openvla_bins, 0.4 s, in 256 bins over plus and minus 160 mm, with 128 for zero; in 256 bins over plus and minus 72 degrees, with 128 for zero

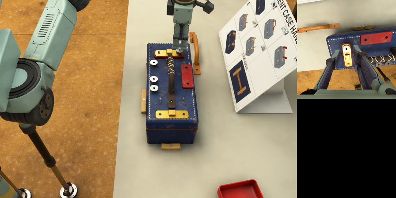R 102 -190 965, 1 62 78, -13 78 -62, 33. Base. Camera 1639, -1 -62 -78

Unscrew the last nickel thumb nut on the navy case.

129 131 133 128 128 129 69 128 128 128
